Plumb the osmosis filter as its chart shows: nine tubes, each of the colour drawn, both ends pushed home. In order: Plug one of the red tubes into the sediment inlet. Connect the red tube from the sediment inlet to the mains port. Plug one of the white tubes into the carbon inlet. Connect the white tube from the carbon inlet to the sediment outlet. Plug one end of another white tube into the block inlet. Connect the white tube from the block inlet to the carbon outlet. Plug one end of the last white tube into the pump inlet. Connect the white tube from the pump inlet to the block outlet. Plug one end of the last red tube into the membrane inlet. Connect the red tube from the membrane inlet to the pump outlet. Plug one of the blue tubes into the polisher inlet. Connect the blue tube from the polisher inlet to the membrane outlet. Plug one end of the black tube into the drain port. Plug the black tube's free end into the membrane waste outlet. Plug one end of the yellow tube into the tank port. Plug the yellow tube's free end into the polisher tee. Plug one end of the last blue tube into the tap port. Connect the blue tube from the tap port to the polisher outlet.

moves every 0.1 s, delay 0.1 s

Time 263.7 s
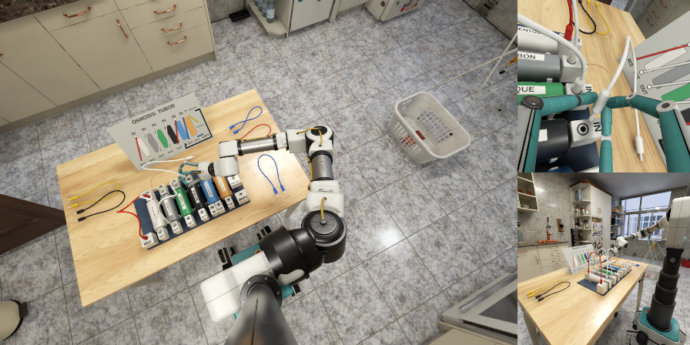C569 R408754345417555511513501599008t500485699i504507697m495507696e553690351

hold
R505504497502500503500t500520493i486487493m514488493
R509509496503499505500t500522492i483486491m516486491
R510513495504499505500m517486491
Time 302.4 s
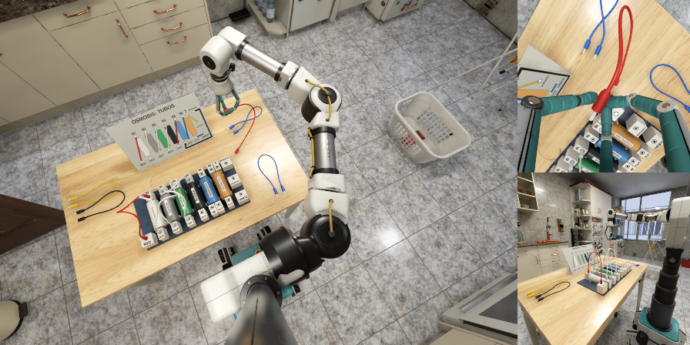C569 R465704398499600501557502418008t500485699i505507697m496507696e545646359

R488422486500482499500e481453493
R485427483500478499500e480449490
R483433481500475499500e480448487
R480441478500471500500e480454486
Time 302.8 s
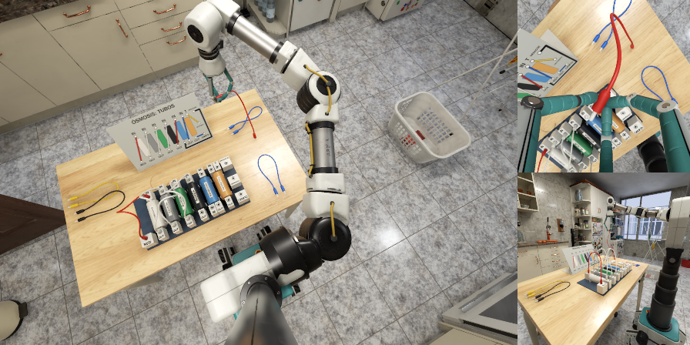C569 R461678395499600501572501431008t500485699i505507697m496507696e539631357

R478450476500468500500e480458485
R475459474500465500500e480466485
R473467471500463500500e478475488
R471477469500461500500e478485491
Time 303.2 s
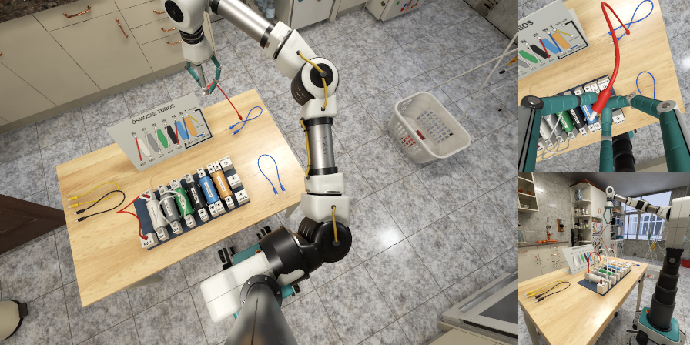C569 R453659386499600500594501466008t500485699i505507697m496507696e530614351

R471486468500460500500e480487492
R471495469500459500500e481491493
R471501469500459500500
R471507469500459500500
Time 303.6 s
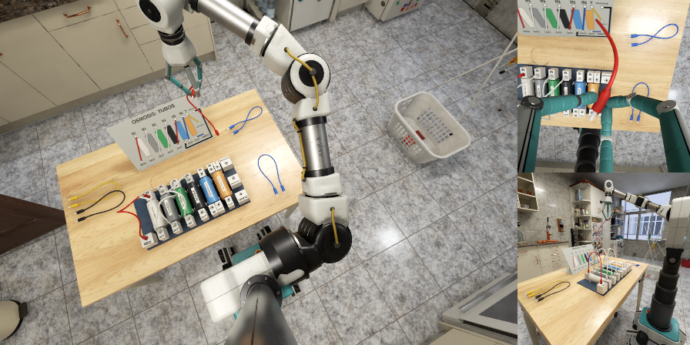C569 R445655378500600500600500506008t500485699i505507697m496507696e525610349

R471513469500459500500
R473520471500460500500
R476524474500464500500
R484520481500475501500
